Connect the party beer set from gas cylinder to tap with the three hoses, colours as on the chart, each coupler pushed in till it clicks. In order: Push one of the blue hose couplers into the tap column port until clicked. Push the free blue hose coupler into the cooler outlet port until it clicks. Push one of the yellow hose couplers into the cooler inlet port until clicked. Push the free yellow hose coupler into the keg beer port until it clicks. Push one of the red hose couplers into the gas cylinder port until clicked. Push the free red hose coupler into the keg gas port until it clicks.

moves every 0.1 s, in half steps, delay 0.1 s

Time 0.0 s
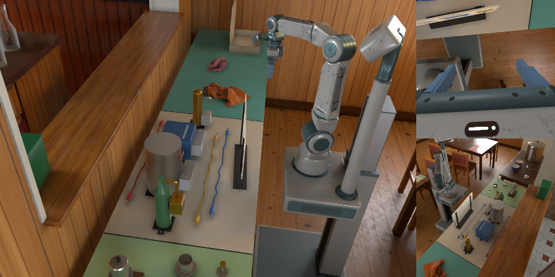C536 R577712668501600500515500599110e624647594

hold
R500494500
R500482500e500482500
R500466500e500464500
R500452500e500454500
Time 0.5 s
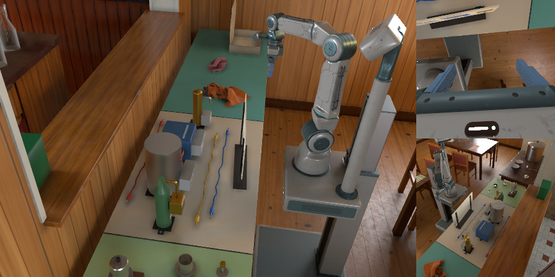C536 R577709668501600500515500599110e624646594

R500446500e500456500
R500450500e500458500
R500458500e500458500
R500460500e500458500
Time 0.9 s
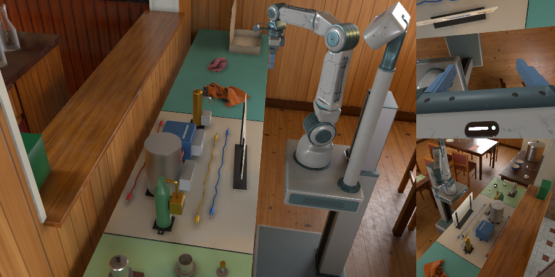C536 R577698668501600500515500599110e624637594

R500462500e500458500
R500474500e498460501
R500490500
R500498500
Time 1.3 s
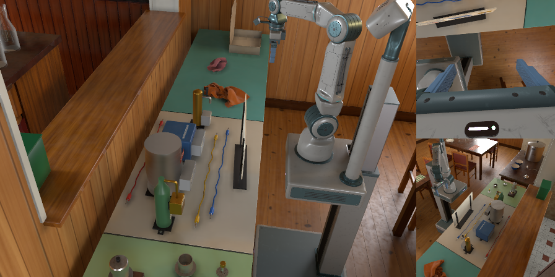C536 R577692668501600500515500599110e624628594

hold
hold
hold
R489518509504508502490
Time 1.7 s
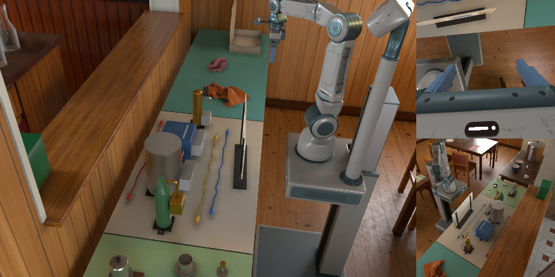C536 R577692668501600500515500599110e624627594

R478542517510518506472
R467566528521526513500
R460578534534530520480
R455586539544532521500
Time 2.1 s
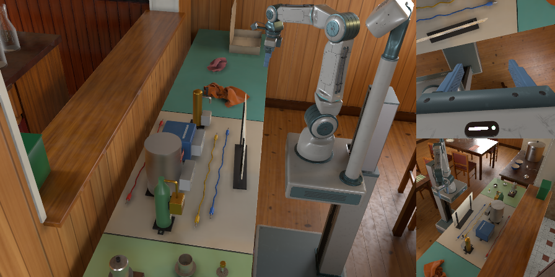C536 R571705673493599515532488594062e624627594

R449594540546532520477
R443602542536536514500
R441608543520540507497
R442608544509542504500
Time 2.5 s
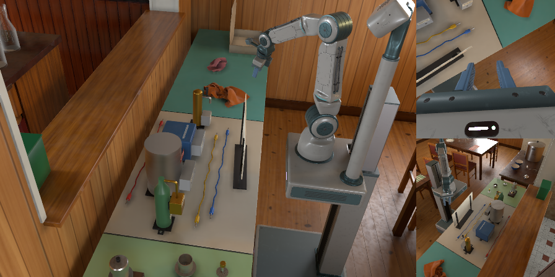C536 R561723681491591539554471579036e615627593

R447606544504544502500
R453602543499544503500
R454602540496542505500
R455602537494542506500
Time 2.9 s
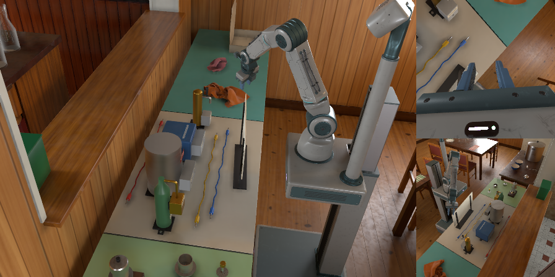C536 R549748691504591541578472555036e572641600

R456602536495542507500
R457600534496542509500
R458600531497540511500
R462602526499540514500
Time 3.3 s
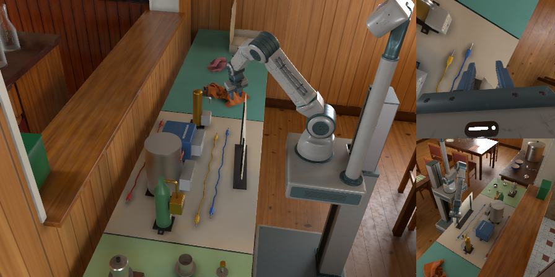C536 R540769698510593536593478530036e553659611

R468604521504542516500
R475606512511542519500
R482610505518540520500
R497610499523536519500
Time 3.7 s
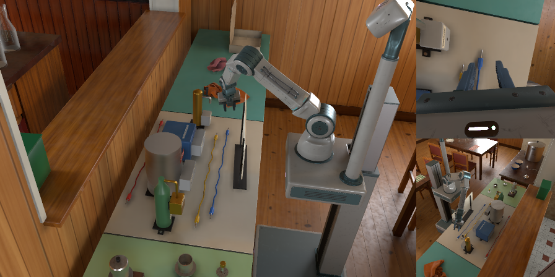C536 R535789701510592538599488503036e545672616

R504604495524528518500
R506582494517516513500
R504558495508506507500
R503530498504502502500
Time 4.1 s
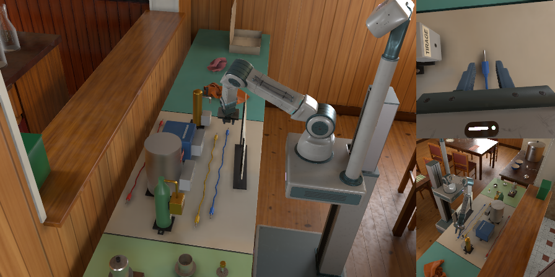C536 R536809700508587549599499485036e537687617

hold
hold
hold
R500500500
R499508498
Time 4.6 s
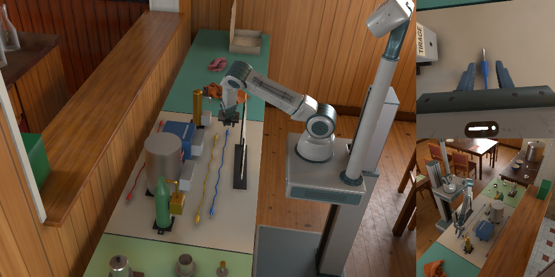C536 R536811700508586550599500484036e537690618

R500522496
R499532494
R498536492
R498532492
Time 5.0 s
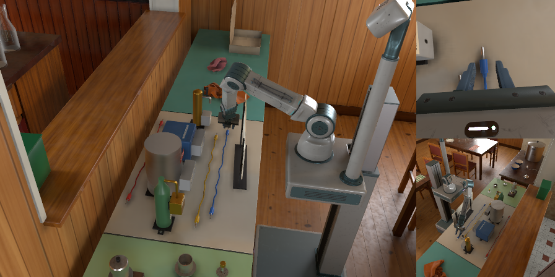C536 R536815699508587549599500484036e536693619

R499528494
R500520496
R501516497
R500510500
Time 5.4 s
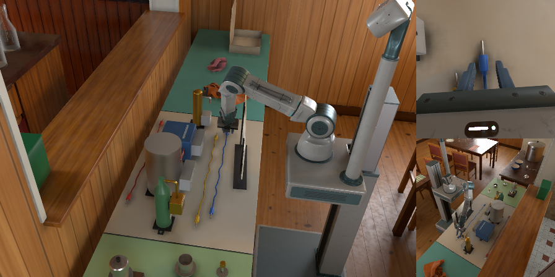C536 R536821698508586550599500485036e535698620

R500508500
R500506500
R500504500
hold
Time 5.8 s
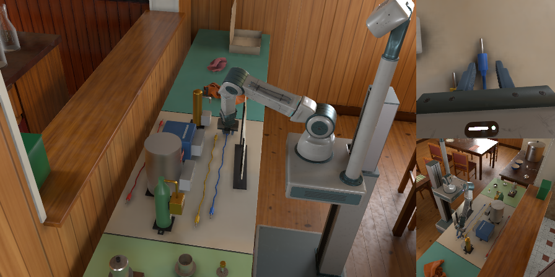C536 R536823698508587550599500485036e535699620

hold
R500500500500500500464
hold
hold
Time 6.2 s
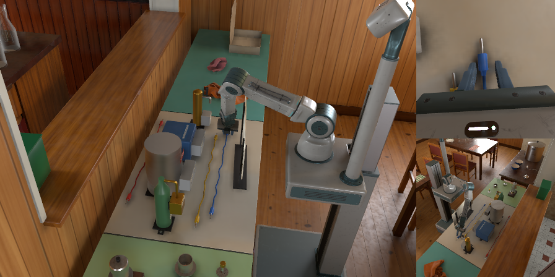C536 R536823698508587550599500485016e535699620

hold
R500496500
R500478500500498500500
R498454504497496499500
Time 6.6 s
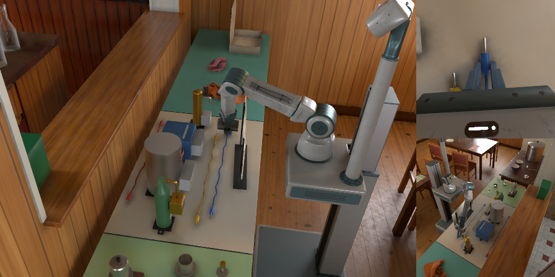C536 R536822698508587550599500485016e535697620

R488438523492482498500
R479434540488464495500
R477448552485450494500
R475464553487444494500
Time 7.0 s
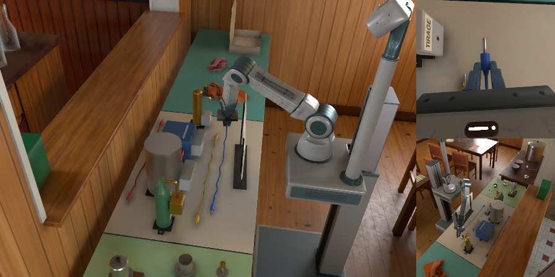C536 R532809705500590543600496508016e544685629

R480478553490440494500
R482488549494438497500
R489494545497438499500
R490498540499438503500
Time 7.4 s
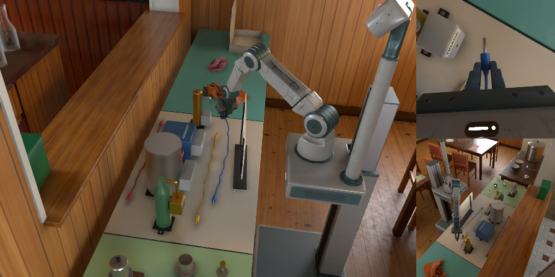C536 R529807714488592536589494545016e557681643

R494504533501438506500
R497506531502440508500
R498508529503440510500
R499510526504440511500
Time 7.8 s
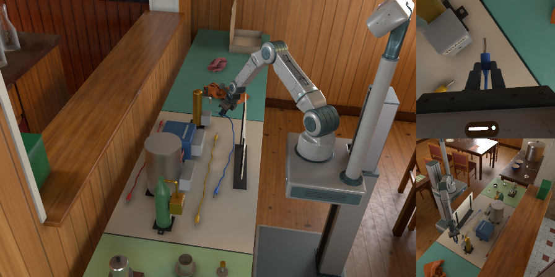C536 R527808722468591526557497582016e584685665

R499510523502442512500
R500510521501446513500
R502508515500458512500
R502506508499472507500
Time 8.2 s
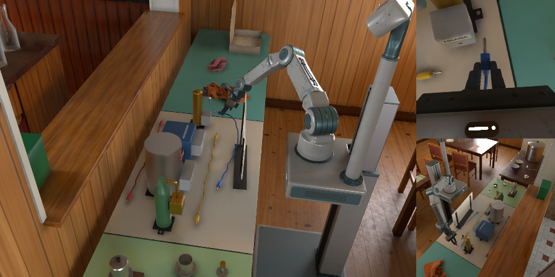C536 R527810726454588513525499597016e601695675

R499502503499484503500
hold
hold
hold
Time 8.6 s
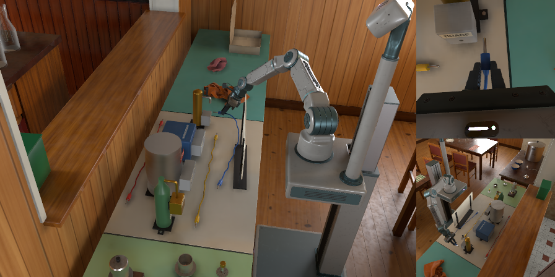C536 R527810727451587508515500599016e607701677

hold
hold
R499502498
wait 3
R509504488
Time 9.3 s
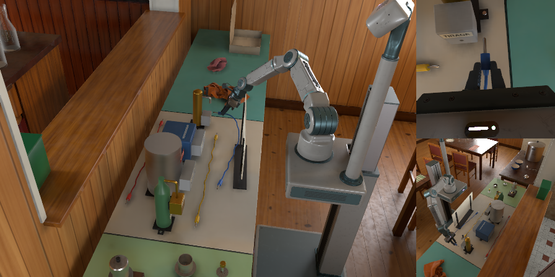C536 R527810726451587508515500599016e607701677

R518510478
R519516464
R512520456500498500500
R501518458500496500500
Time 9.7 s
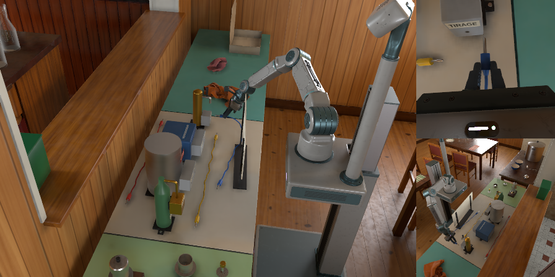C536 R530813721451587508515500599016e609700677

R496512468
R495506482
R496502493
hold
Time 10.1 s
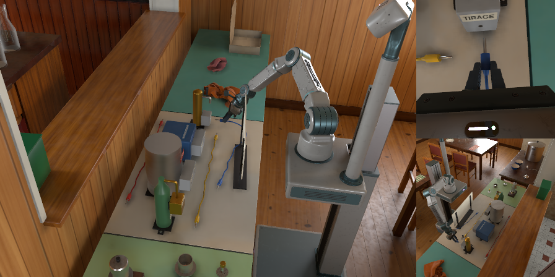C536 R530815715451587507514500599016e609699677

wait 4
R501500502
hold
hold
hold
R491498496499500494500
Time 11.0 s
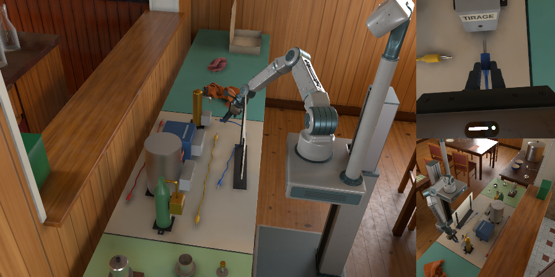C536 R530815716451587507514500599016e609699677

R481496495499500489500
R476494495500502491500
R480496497500502496500
R488498502
